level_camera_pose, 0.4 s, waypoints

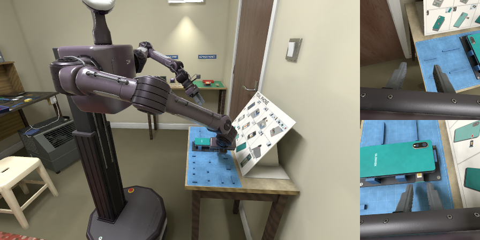R 191 501 722, 6 77 64, 100 0 -9, 25. L 134 369 1062, 60 77 -24, -37 0 -93, 50. Base. Camera 535, -1 42 91, 100 2 0
R548625431506577564600500491025 L533592516560577476463500407050 B500500500

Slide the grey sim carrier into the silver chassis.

R548625431505576564600500492000 L534592516560577477464500407050
